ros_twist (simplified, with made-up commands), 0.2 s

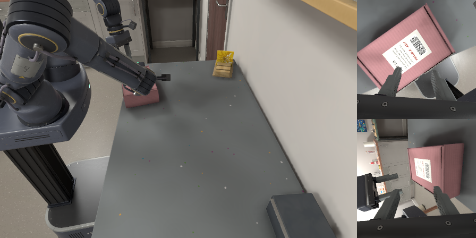R 402 -46 175, -8 89 -45, 4 -45 -89, 61. L 352 118 171, 12 -18 -98, -57 -82 8, 53. Base. Camera 431 -832 629, 12 74 -66, 98 -18 -3

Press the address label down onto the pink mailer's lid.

right_twist: {linear: {x: 0.005, y: -0.027, z: 0.043}, angular: {x: -0.06, y: 0.00, z: 0.01}}
right_gripper: {position: 0.094}
left_twist: {linear: {x: -0.060, y: 0.059, z: 0.131}, angular: {x: 0.00, y: 0.00, z: 0.00}}
left_gripper: {position: 0.086}
cmd_vel: {linear: {x: 0.000, y: 0.000}, angular: {z: 0.00}}
